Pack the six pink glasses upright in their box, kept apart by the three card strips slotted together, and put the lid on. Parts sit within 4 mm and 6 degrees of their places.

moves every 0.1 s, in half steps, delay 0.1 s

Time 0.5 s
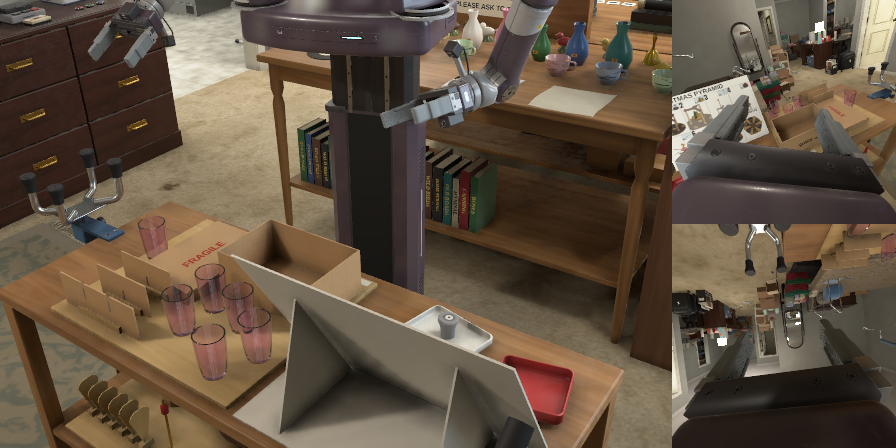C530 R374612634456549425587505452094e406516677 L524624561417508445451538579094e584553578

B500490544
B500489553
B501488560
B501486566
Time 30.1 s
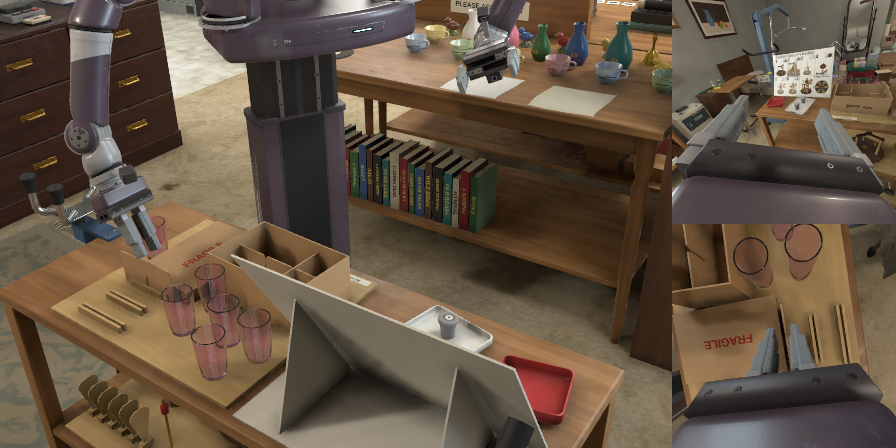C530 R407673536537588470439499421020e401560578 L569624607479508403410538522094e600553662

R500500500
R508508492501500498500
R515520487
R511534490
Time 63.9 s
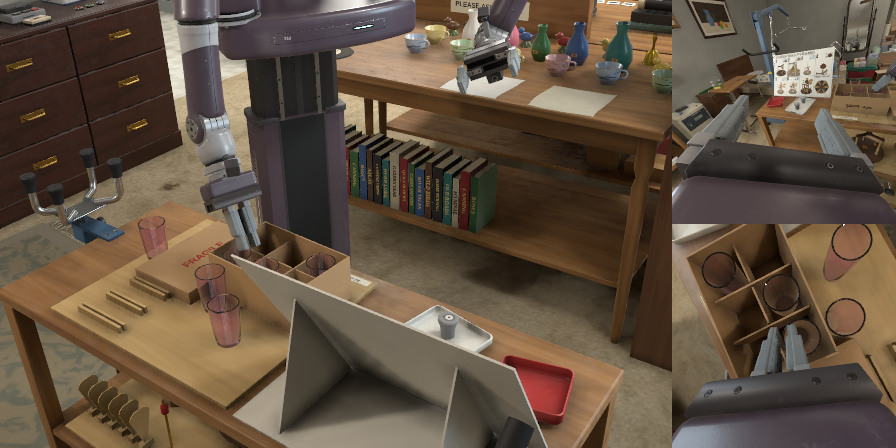C530 R453672537528586457417499444013e437555582 L569624607479508403410538522094e600554662

R493474436501482498500
R492484420501478498500
R490492415501476498500
R491496415501478498500
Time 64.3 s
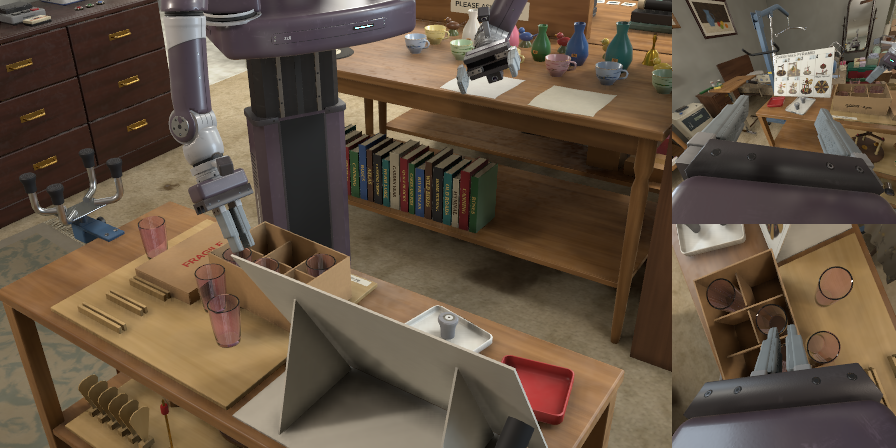C530 R452667523535586462426500432013e433555570 L569624607479508403410538522094e600553662

R492496424500480500500
R493496436500482500507
R495498452498488499500
R494498469497492501500
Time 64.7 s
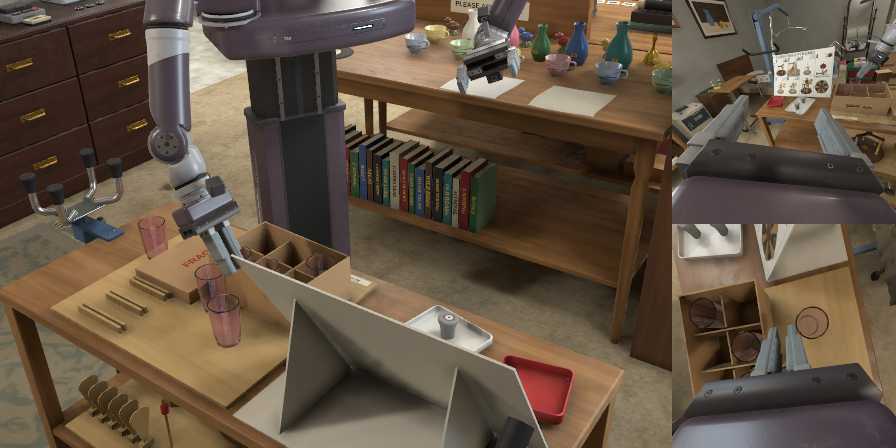C530 R450667507540586469437501422020e431560562 L569624607479508403410538522094e600553662

R496496485
hold
hold
hold
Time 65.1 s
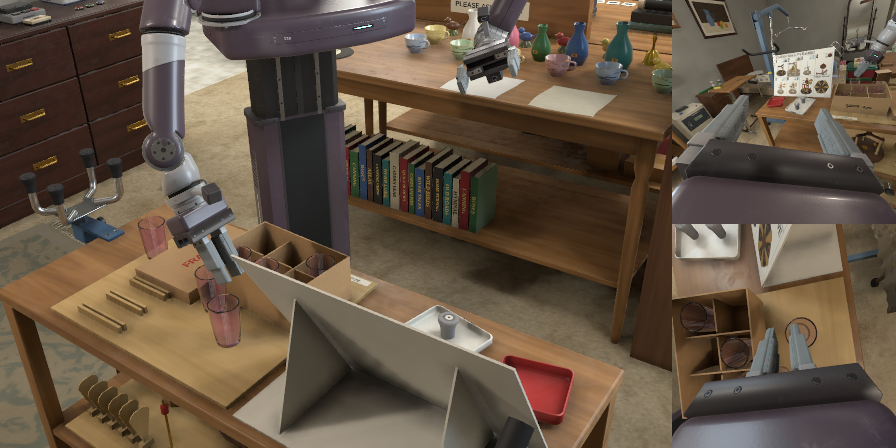C530 R450667504541586469439500421020e430561561 L569624607479508403410538522094e600553662

hold
hold
R502508501
R503520499
R503530497
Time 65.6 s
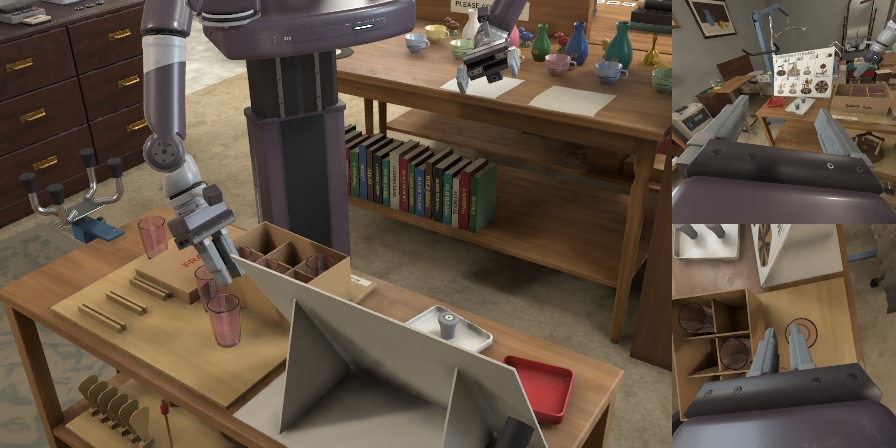C530 R450670504540586469439500421020e431563561 L569624607479508403410538522094e600553662

R502536496498500499500
R500532500
R499520502
R499508502
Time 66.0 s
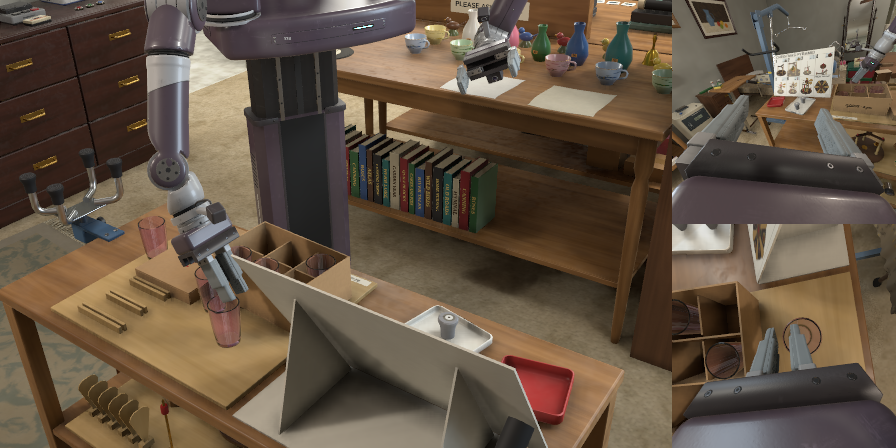C530 R451676503541586469439500421020e431570561 L569624607479508403410538522094e600553662

hold
hold
R499498502500500500492
hold
hold
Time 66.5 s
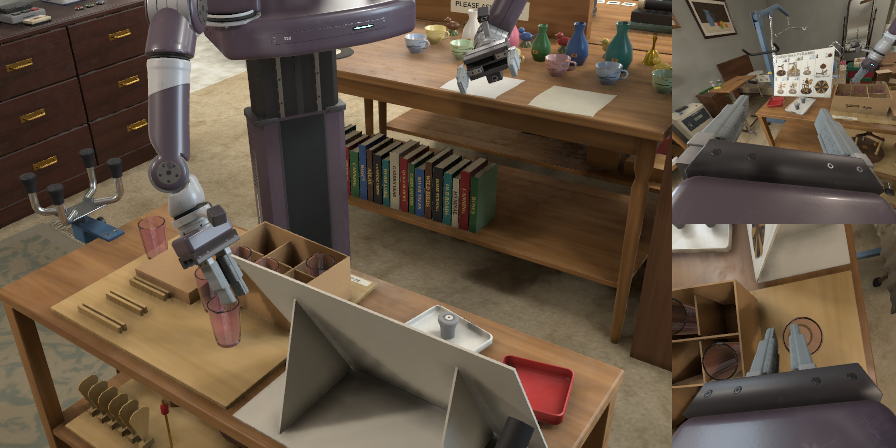C530 R451677503541586469439500421012e431570561 L569624607479508403410538522094e600553662

R499498502500500500495
hold
R499498502500500500497
hold
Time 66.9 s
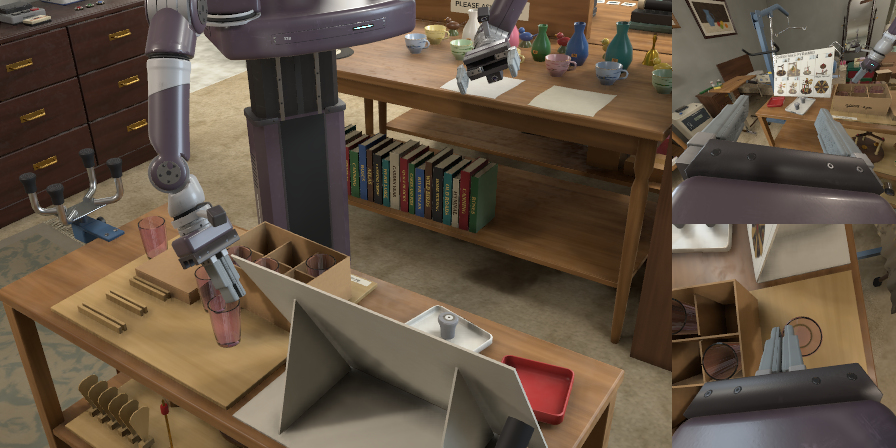C530 R451677503541586469439500421005e431570561 L569624607479508403410538522094e600553662

hold
R499496502
R499482502
R501464503
R505438504
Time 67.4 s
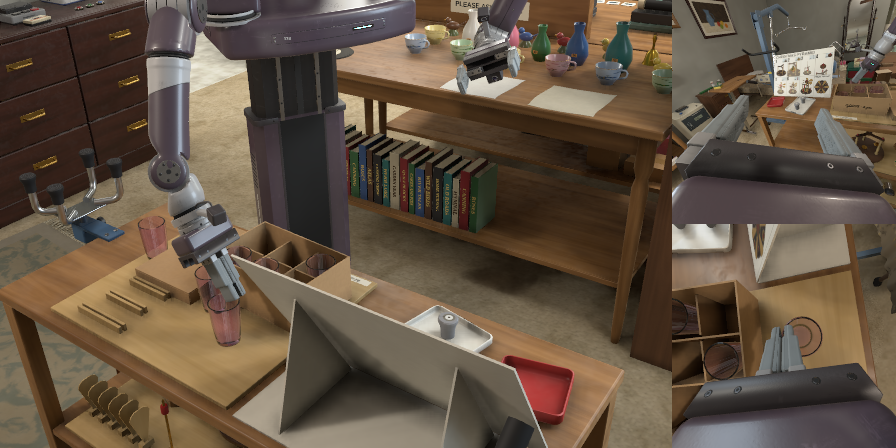C530 R451674503541586469439500421005e431567561 L569624607479508403410538522094e600553662

R512418507
R526410516500502500500
R543416526
R566436533500502500500
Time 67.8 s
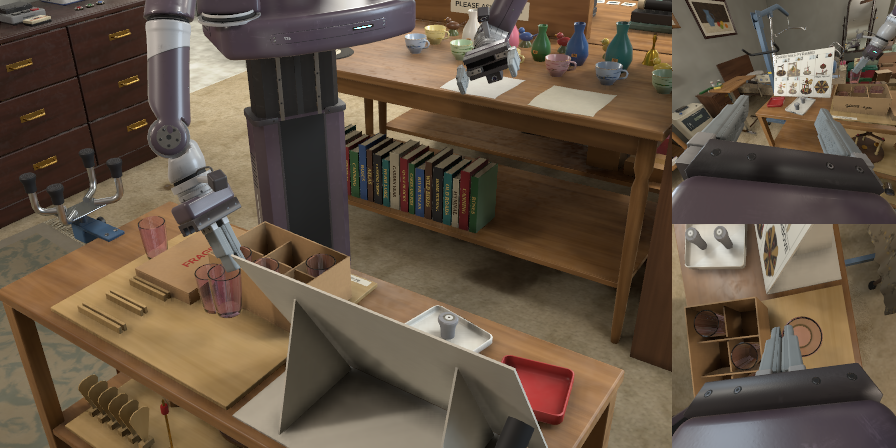C530 R455657505540586468438500422005e435548564 L569624607479508402410538522094e600554662

R581460540500504500500
R582482543500504500500
R574498539501504498500
R552506530
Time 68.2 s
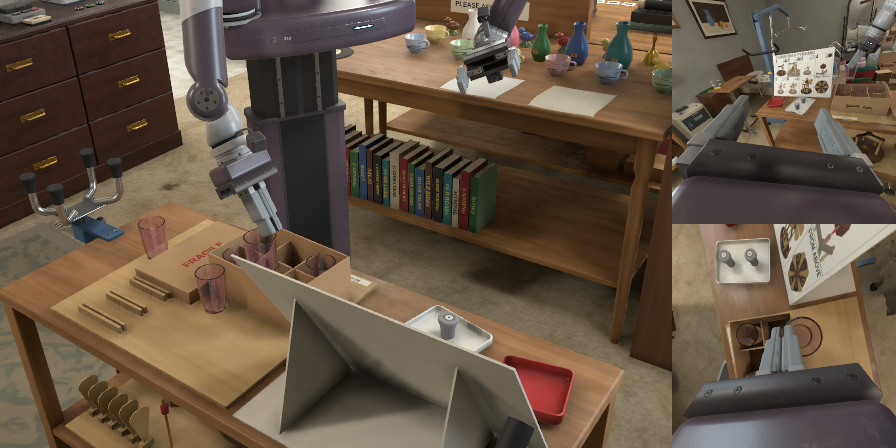C530 R472650514539586466435499424005e447542569 L569624607479508402410538522094e600554662

R531504518500502500500
R516500509
R503498503
hold
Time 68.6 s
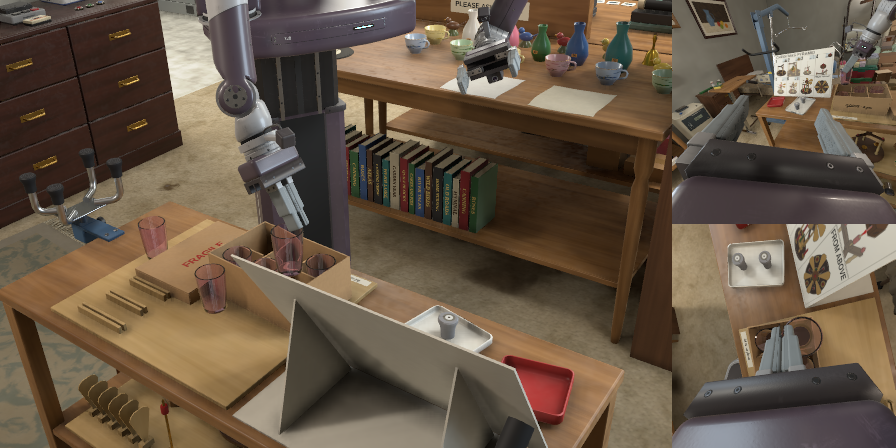C530 R479651517538586466434500425005e450542571 L569624607479508403410538522094e600553662

hold
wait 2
R501514503501500498500
R502534505
R500556504501500498500
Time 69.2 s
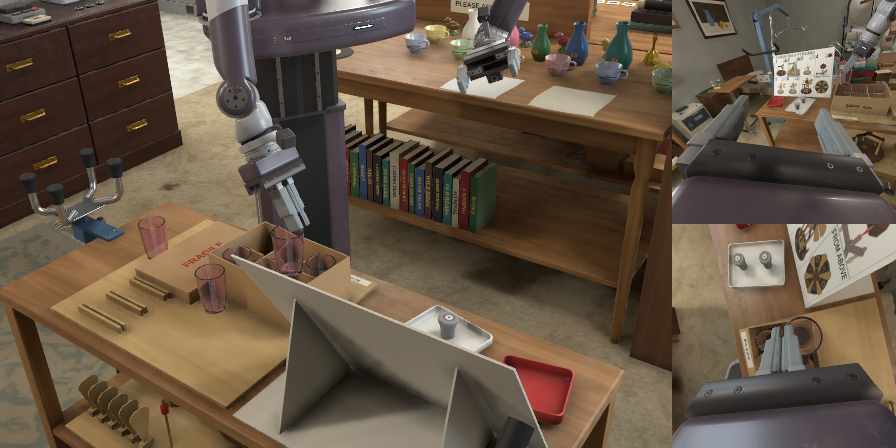C530 R479654517539586467434501425005e451546570 L569624608479508402410538522094e600553662

R499570502
R497576501
R497568501
R497550503
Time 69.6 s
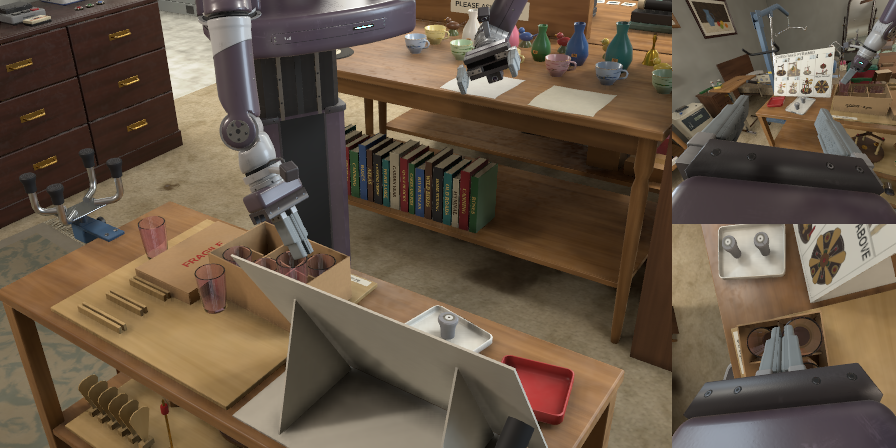C530 R480670517540586467435502424005e451560568 L569624607479508403410538522094e600553662

R497528503
R497512501
hold
hold
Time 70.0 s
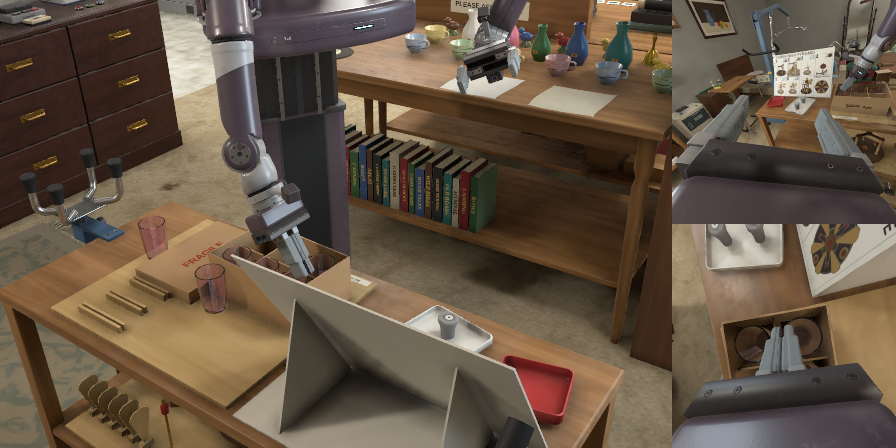C530 R479676517540586467434501425005e451565568 L569624608479508403410538522094e600553662

hold
R499498502500500500510
R499498502500500500508
hold
hold
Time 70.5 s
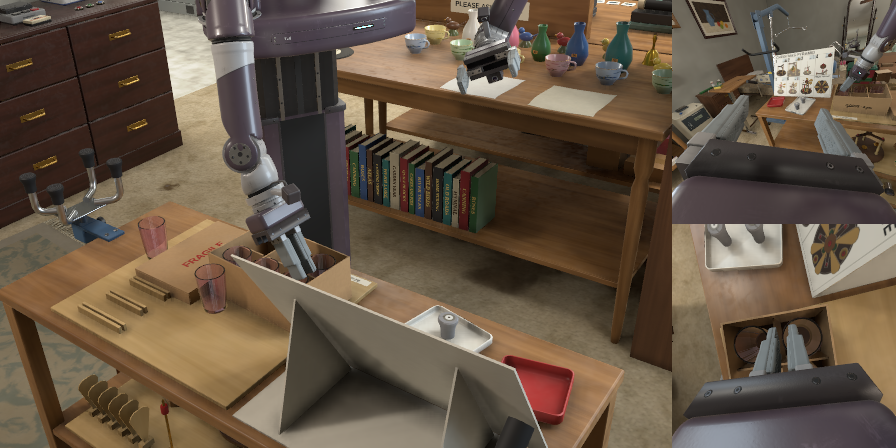C530 R479676517539586467434501425013e451565568 L569624607479508403410538522094e600553662

R497490501
R497476501
R484466511500502500500
R459466528502504501500
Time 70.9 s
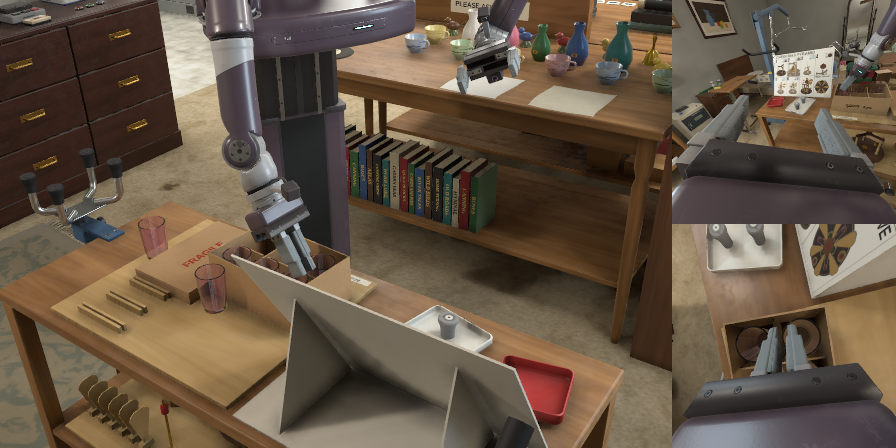C530 R479672517539586467434501425013e450560569 L569624607479508403410538522094e600554662

R436470542502508501500
R421480550502510501500
R415490554502510501500
R415496554502510501500
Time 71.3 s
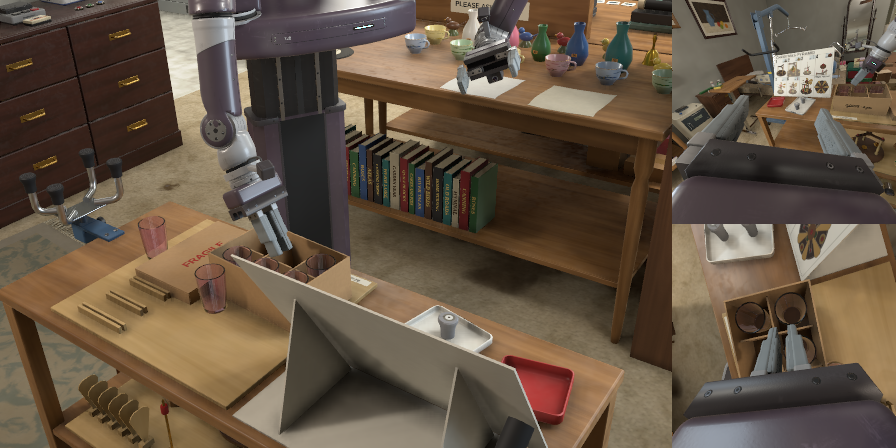C530 R465667526537586465430501429013e440553574 L569624608479507403410538522094e600554662

R415498554502510501507
R414500556501510503500
R415500554501512503500
R414502556502512501500
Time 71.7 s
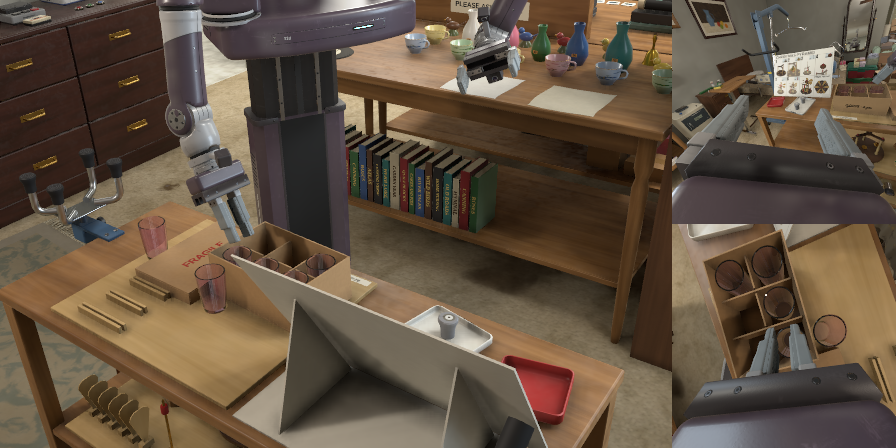C530 R446667538533587463424501435020e428551581 L569624607479508403410538522094e600554662

R414502556502510501500
R415502554501510503500
R413502553501512503500
R415502554502512501500
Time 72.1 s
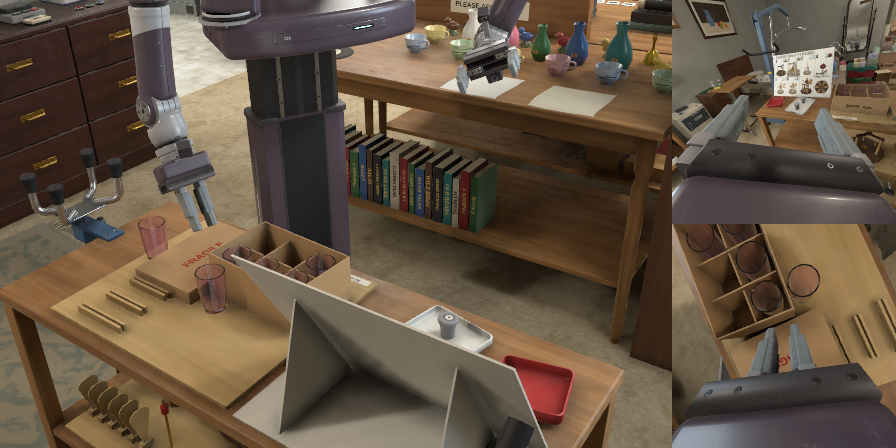C530 R427667549529587460419500441020e415550589 L569624607479508403410538522094e600554662

R415502554504510502500
R413502553503510503500
R418502551501512503500
R424502548501510503500
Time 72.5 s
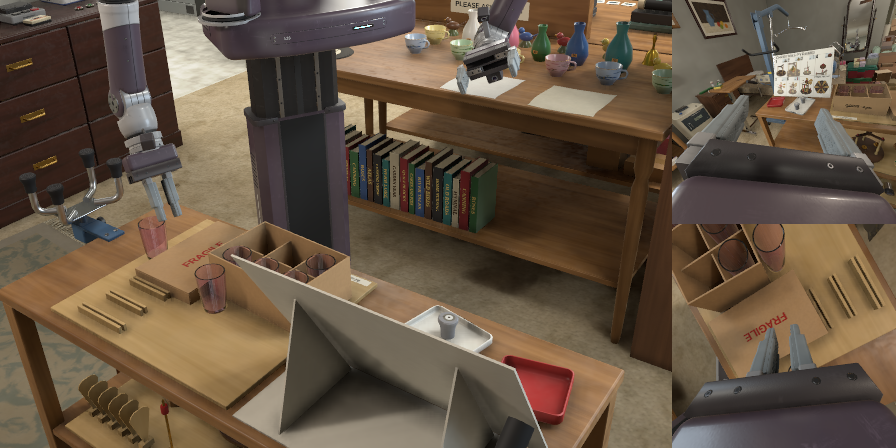C530 R408668561525588459414500448020e402550597 L569624608479508403410538522094e600554662

R439502539502508501500
R456502526502506501500
R476502516
hold
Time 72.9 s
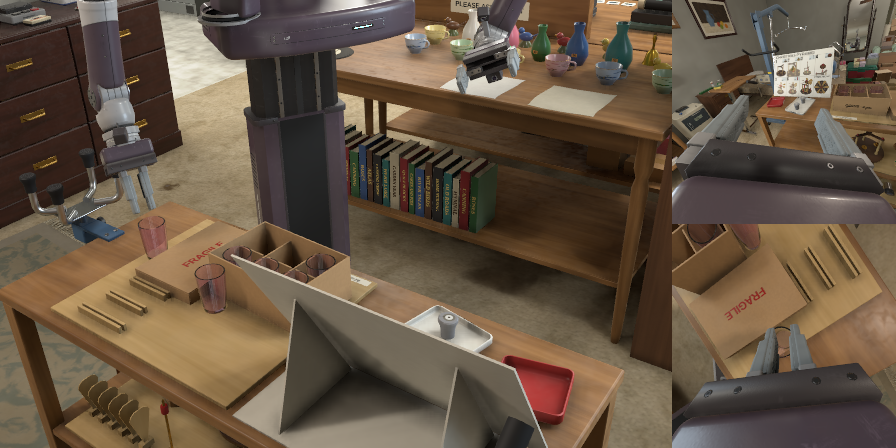C530 R396668568522588458412500453020e395550602 L568624608479508403410538522094e600553662

hold
hold
hold
R496508498
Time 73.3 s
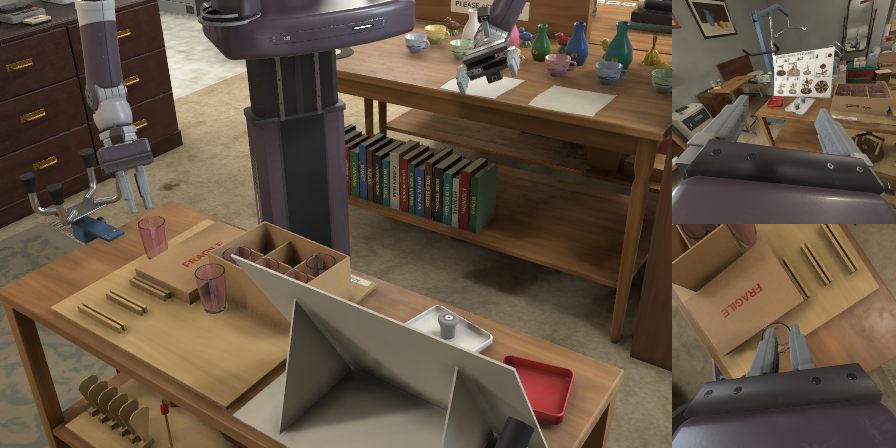C530 R396668568522588459412500453020e395550602 L569624608479508403410538522094e600553662

R493518497499502502500
R491530496
R493536495
R495530498500502500500
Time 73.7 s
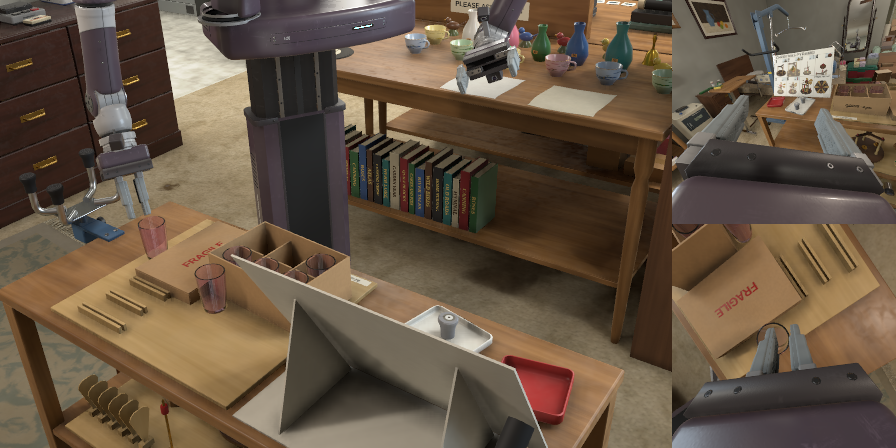C530 R395673568521588458411499454020e394556601 L569624608479508403410538522094e600553662

R498520499
R499510502
hold
hold
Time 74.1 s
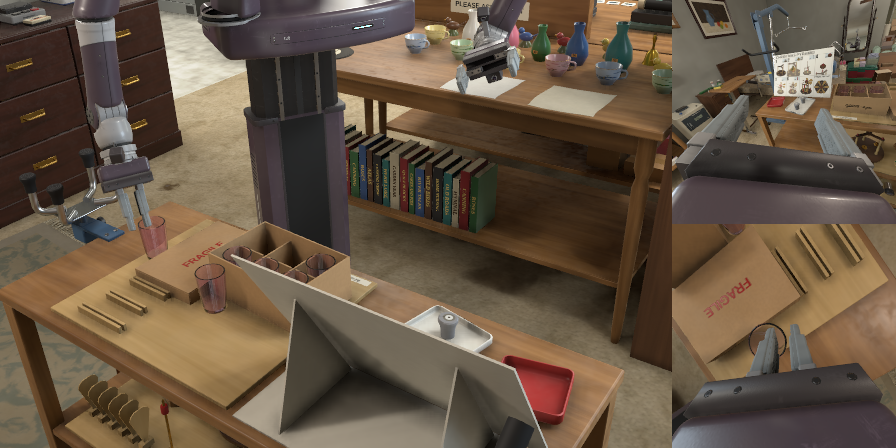C530 R394677567521588458411499454020e393559601 L568624608479508403410538522094e600553662

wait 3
R500498500
R501498498
hold
hold
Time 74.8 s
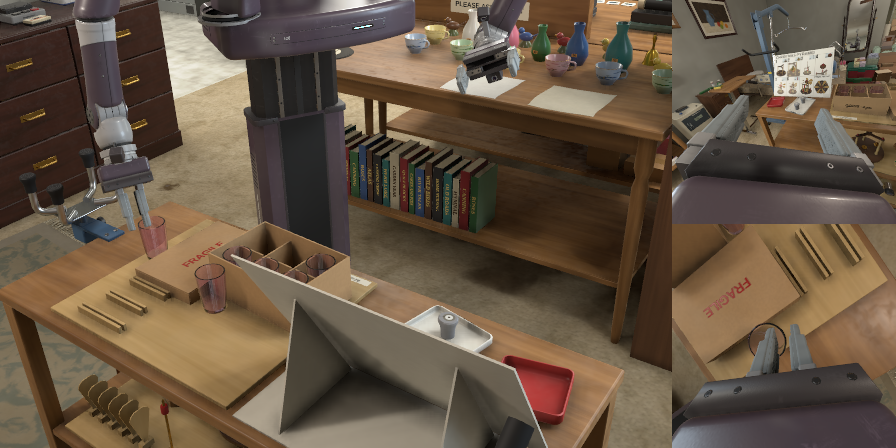C530 R394677567521588458411499454020e394559601 L569624608479508402410538522094e600553662

hold
R499500502500500500492
hold
R500498500500500500495
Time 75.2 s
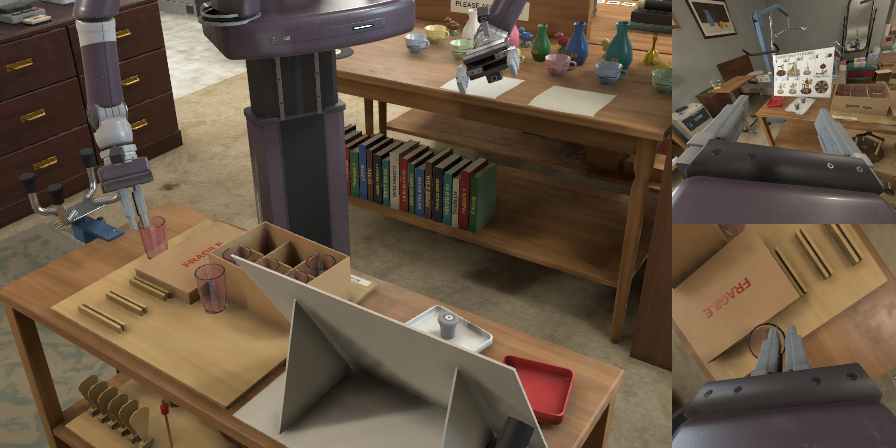C530 R394677567521589458411499454012e393559601 L569624608479508403410538522094e600553662

hold
R500498500500500500497
hold
R499492502
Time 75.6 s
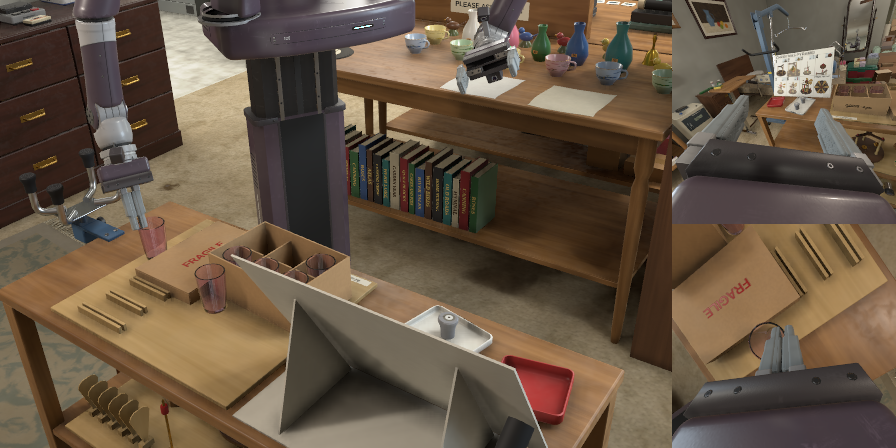C530 R394677567521589458411499454005e394559601 L569624608479508403410538522094e600553662

R501478503
R503456499
R505434498502502501500
R514420493504504500500
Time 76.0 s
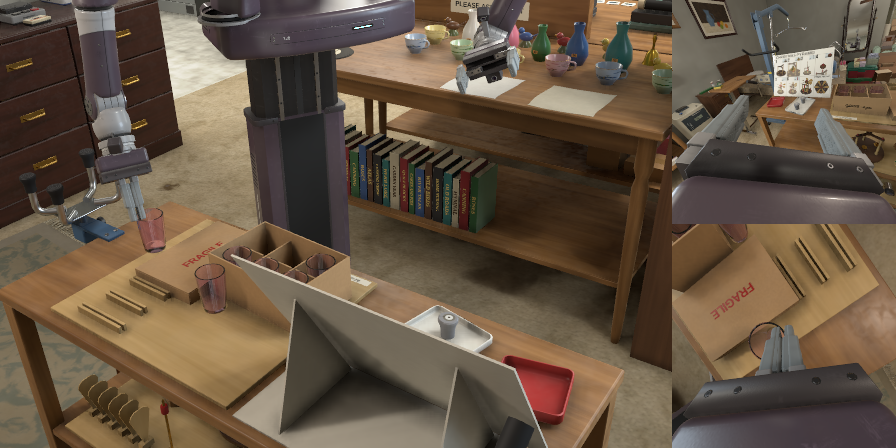C530 R394668567520589459411499455005e396550601 L568624607479508402410538522094e600554662

R525414487509506500500
R539424476515510500500
R555442465520514500500
R567464457522518501500
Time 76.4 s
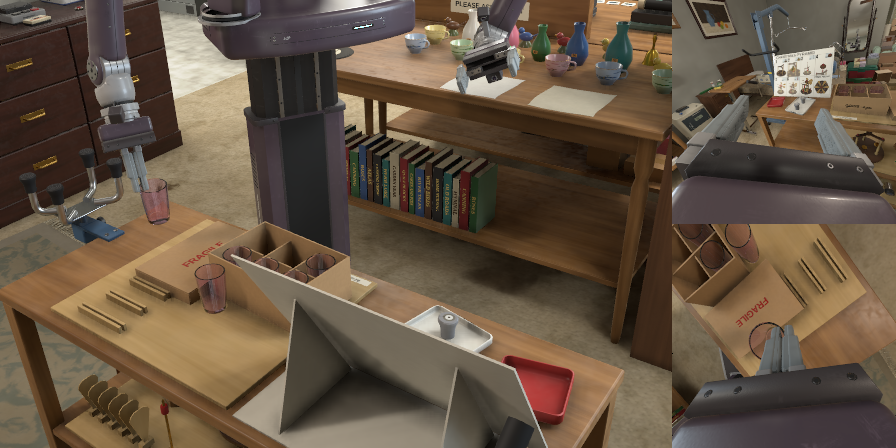C530 R403652562516593467407503462005e406533596 L569624608479507402410538522094e600554662

R573484453523522503500
R577496455519524506500
R580500457511526509500
R581500459504524511500
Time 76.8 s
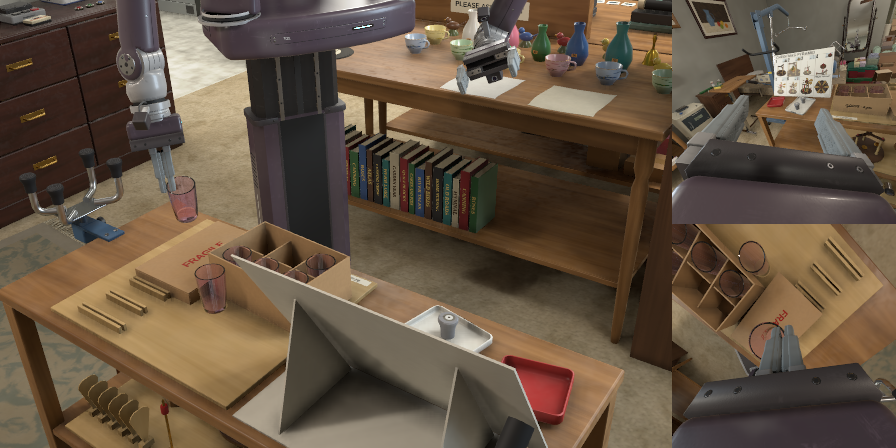C530 R420651551506597478402502481005e423529584 L569624607479508402410538522094e600553662

R582498464497524512500
R584496467490524509500
R587496471486524507500
R588498473483522504500
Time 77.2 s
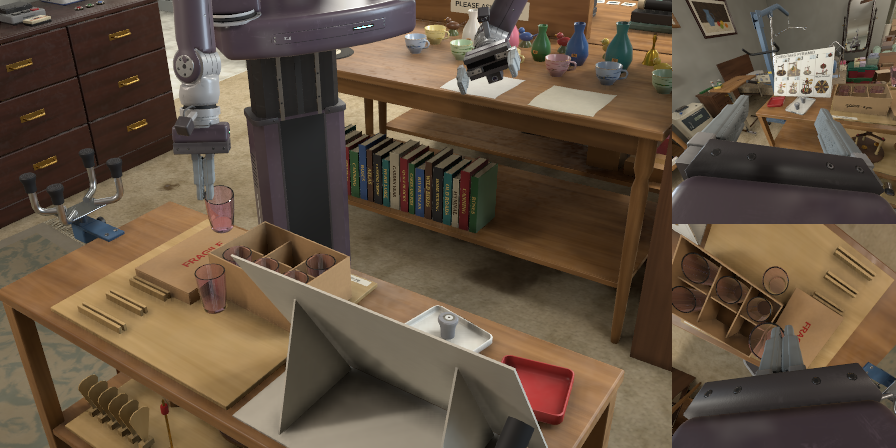C530 R440651543494596472400494500005e442533589 L569624607479508402410538522094e600553662

R591502477480520500500
R587504481477518497500
R579504485478516495500
R562504488483512495500
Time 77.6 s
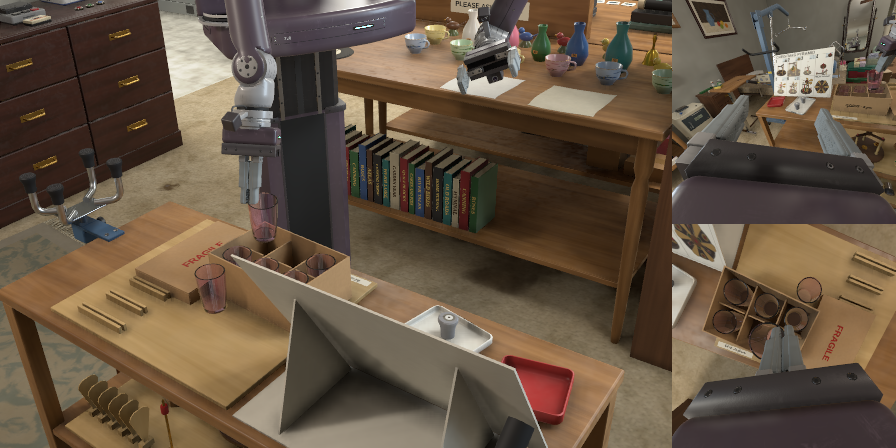C530 R460651539490591459401496515005e453541599 L569624608479508402410538522094e600553662

R543504493487508494500
R524500495493504497500
R506500501
hold
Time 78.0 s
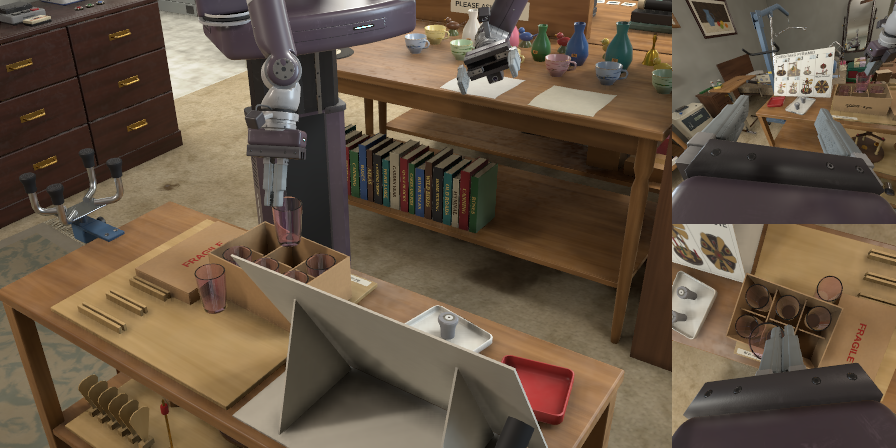C530 R467652538490588454402499519005e457543599 L569624607479508403410537522094e600553662

hold
hold
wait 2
R497498503
R495498502
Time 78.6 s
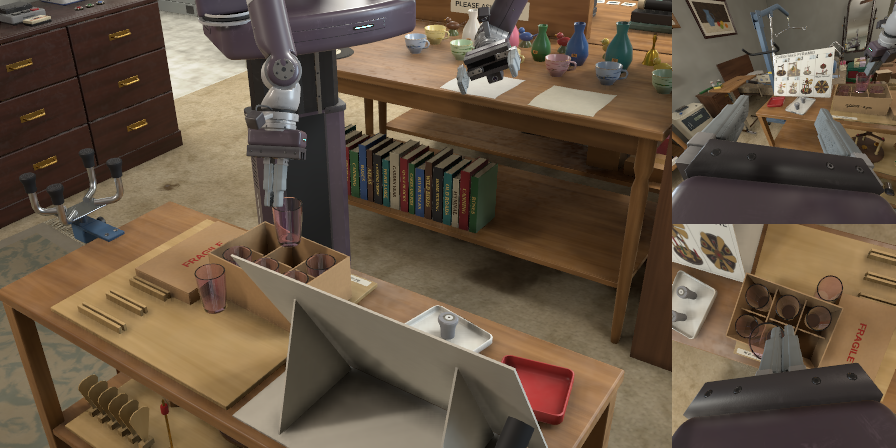C530 R466652538491588454402499519005e457543599 L569624607479508403410537522094e600553662

hold
hold
hold
R501514503499502497500
R503532503498502495500
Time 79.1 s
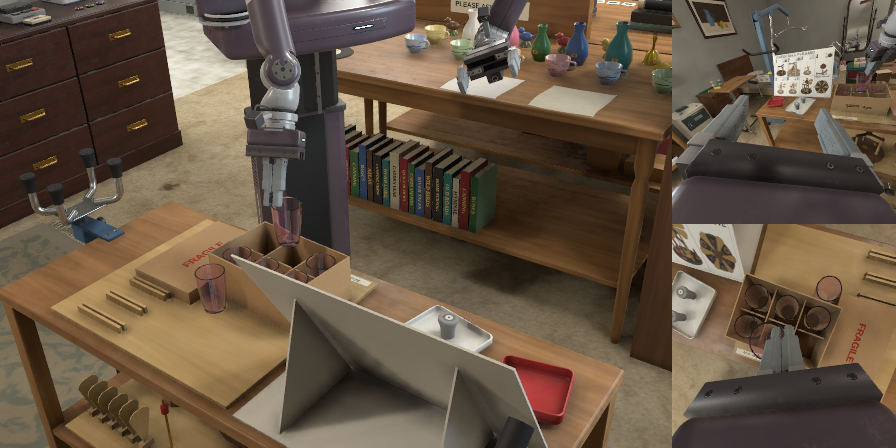C530 R466653538491588454402500519005e457544598 L569624607479508403410538522094e600553662

R503552503498500495500
R501570503497500497500
R499574502
R499566502
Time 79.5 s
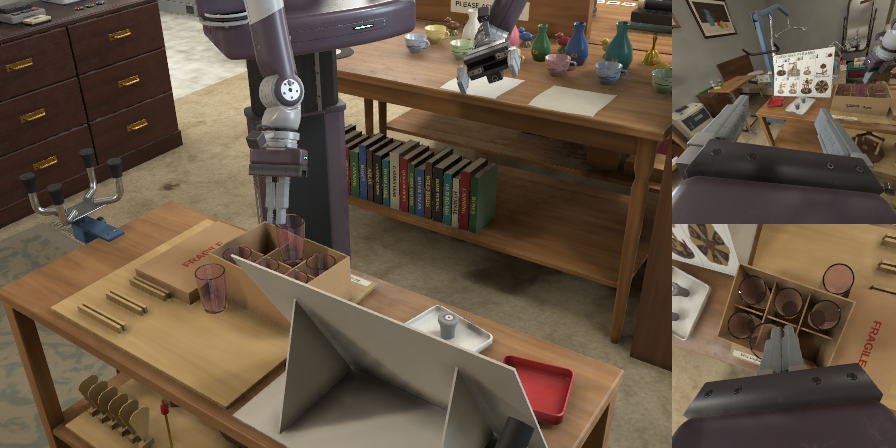C530 R467666538492588453402502520005e459555594 L569624608479508402410538522094e600553662

R498548504e505544489
R498528504e502526490
R499510502e500512496
Re499504497
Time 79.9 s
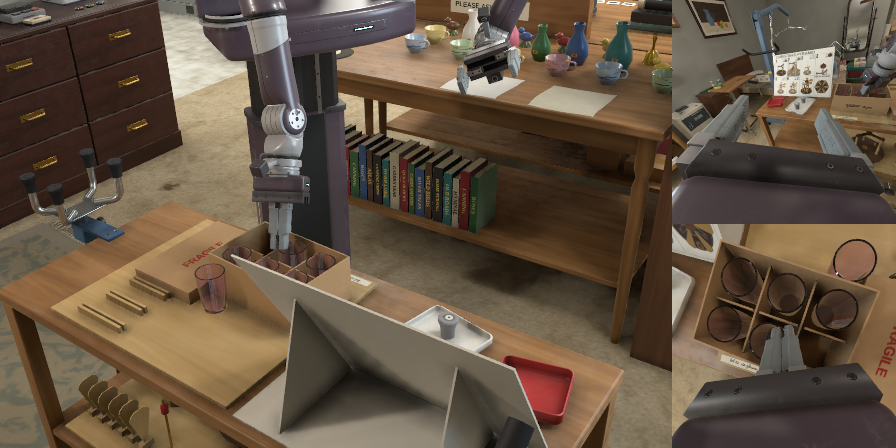C530 R467676538493588453402503520005e459562592 L569624607479508403410537522094e600553662

hold
R497500501
R497500501500500500510
R497498501500500500508
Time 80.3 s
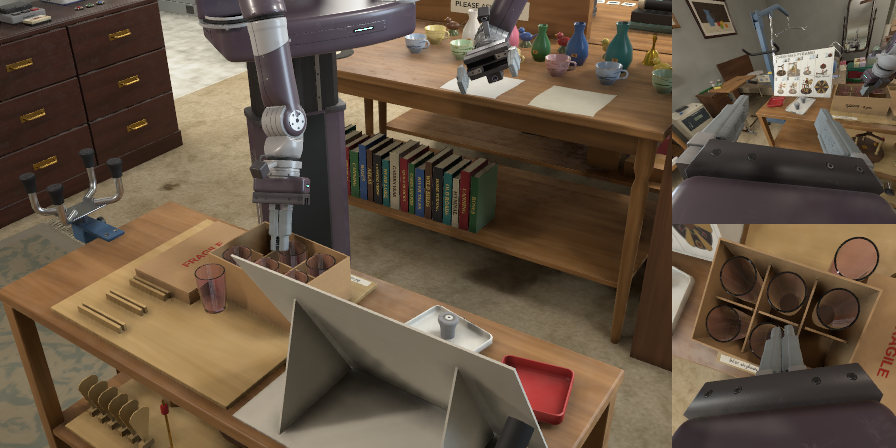C530 R467676538493588453402503520005e459562592 L569624607479508403410537522094e600553662

hold
hold
R499496502
R497484501
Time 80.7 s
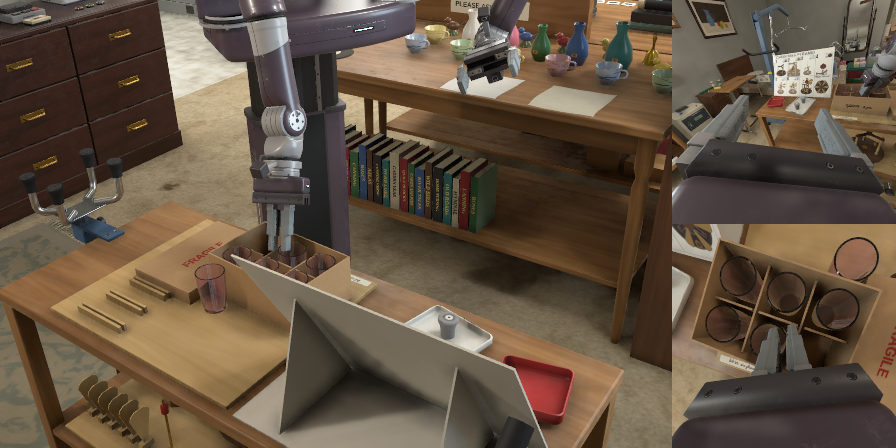C530 R467675538493588453402503520013e459562592 L569624608479508403410538522094e600553662

R495468498501496498500
R484464493504486500500
R471468487506476501500
R462476483508468501500
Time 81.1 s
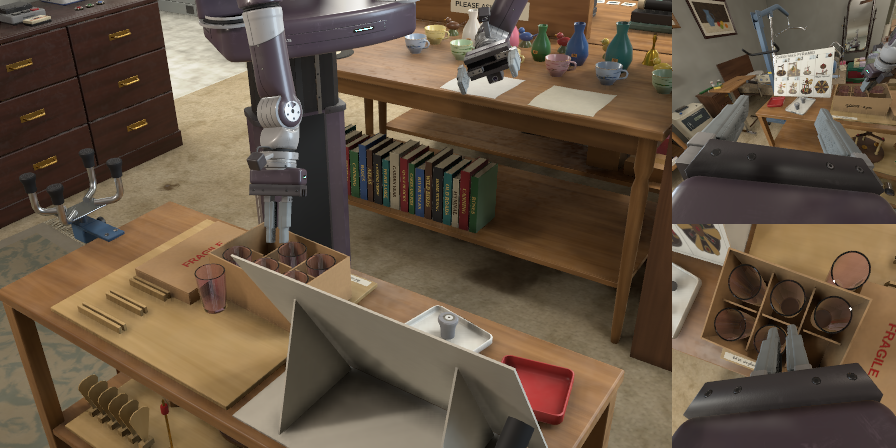C530 R465669537496589454401502513013e455555593 L569624608479507403410537522094e600553662

R458488481510464502500
R459494480510464502500
R459498480510464502507
R457498479506464501500
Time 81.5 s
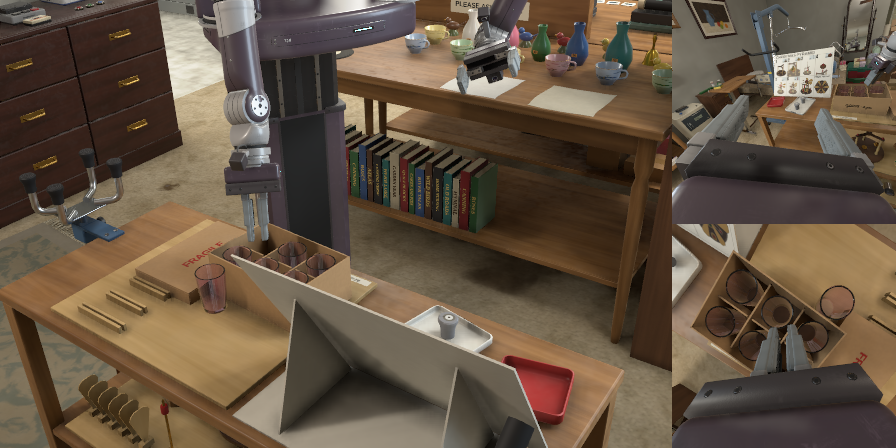C530 R456667533506592461401500486014e446554589 L569624607479508403410538522094e600553662

R456500481503464499500
R458500481499464497500e463520499
R461502480497464497500
R460502476495464496500e464520487
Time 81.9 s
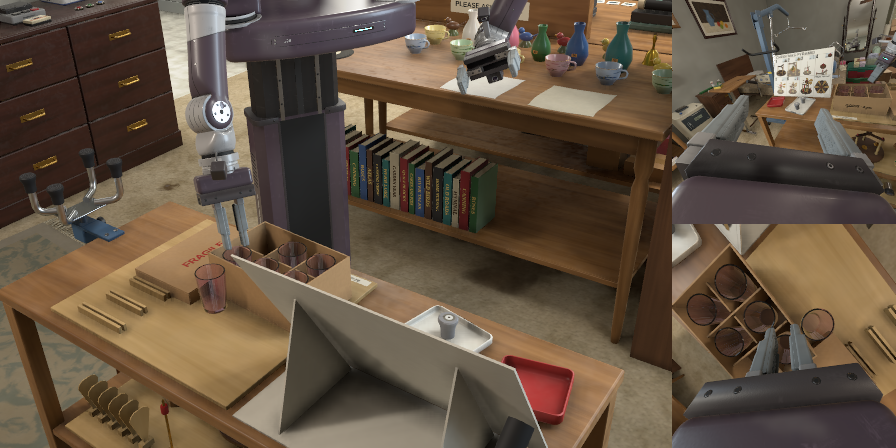C530 R447667528517592466409501459020e437559589 L569624608479508403410538522094e600553662

R460502478493464495500
R461502479492464494500e461518479
R461500479492466494500
R462502481492468494500
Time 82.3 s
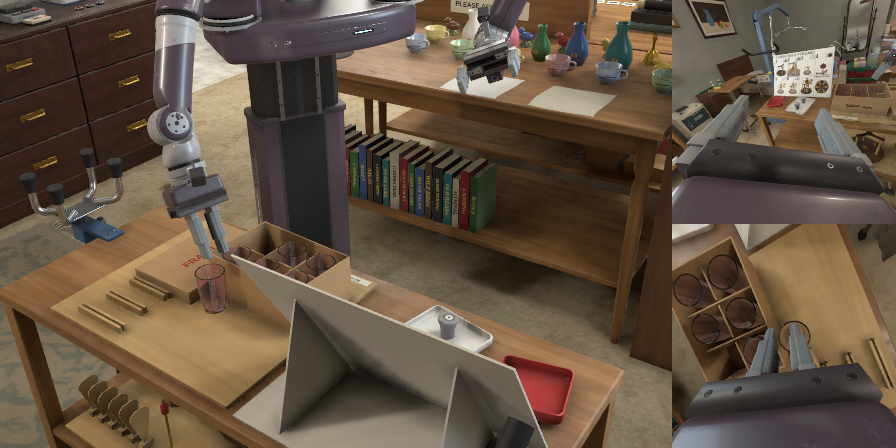C530 R438668523529590468424502435020e429564585 L569624607479508403410538522094e600553662

R466502483491470496500
R476500490493478497500
R485498494495486498500
R492498499
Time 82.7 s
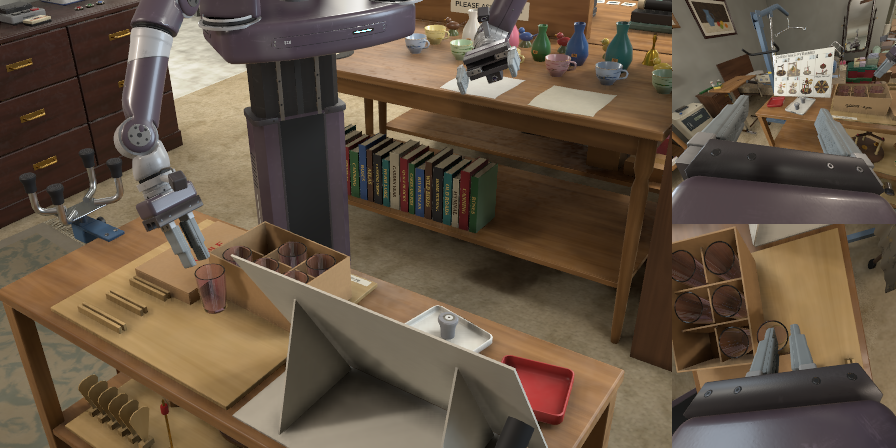C530 R432668519538587470438500422020e423569583 L569624607479508403410538522094e600553662

hold
hold
hold
hold
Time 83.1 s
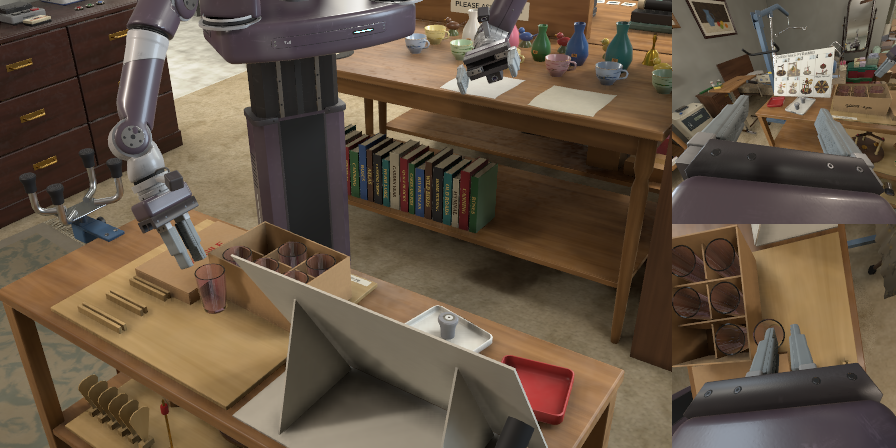C530 R431668519539587470439499421020e423569583 L569624607479508403410538522094e600553662

hold
R502498501
hold
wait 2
R502506501
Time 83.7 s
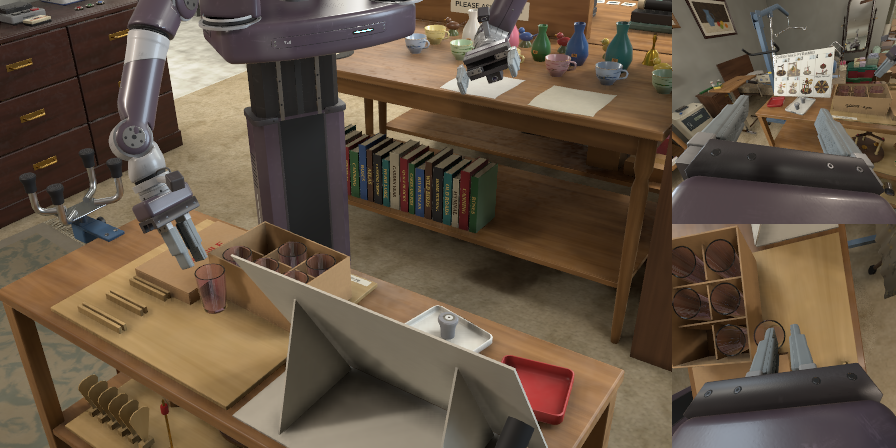C530 R432668519539587470439499421020e423569583 L569624607479508403410538522094e600553662

R507516499
R510526498
R509532500500500500500
R506528501
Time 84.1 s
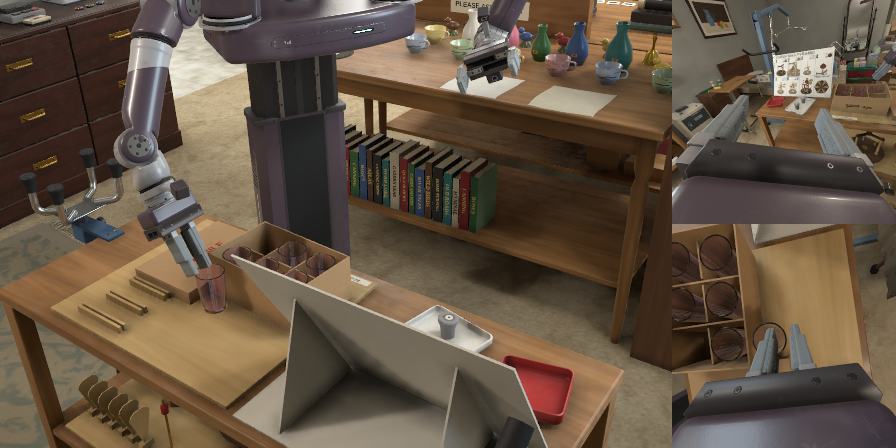C530 R434674518539587470439500421020e424574582 L569624607479508403410538522094e600553662

R501518503
hold
R499500502
hold
hold
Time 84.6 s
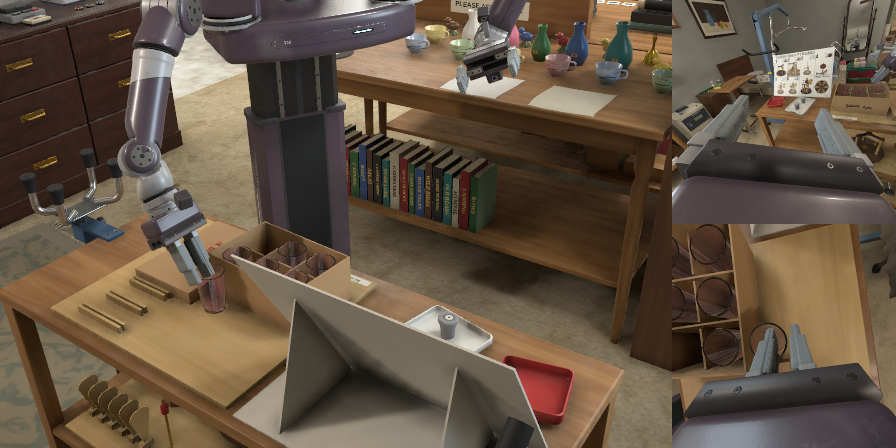C530 R434677518539587470439500421020e424576581 L569624607479508403410538522094e600553662

R499498502500500500492
hold
R499498502500500500495
hold
